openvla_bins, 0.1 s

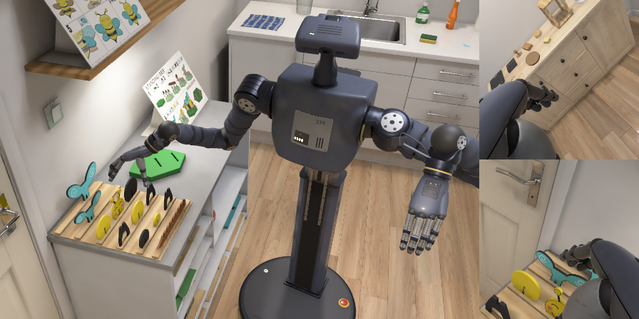R -381 74 1585, -20 95 25, -98 -18 -11, 96, tips 15 -12 123, 21 106 124, 4 106 125, -13 107 122, -28 104 102. L 399 164 1071, -2 80 60, 46 -52 71, 96, tips 15 12 123, 21 -106 124, 4 -106 125, -13 -107 122, -28 -104 102. Base. Camera 1223, 2 -80 -60

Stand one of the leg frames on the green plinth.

130 123 140 137 138 128 255 128 128 128 128 128 128 128 128 128 128 128 128 128 128 128 128 128 128 128 128 128 255 128 128 128 128 128 128 128 128 128 128 128 128 128 128 128 128 128 128
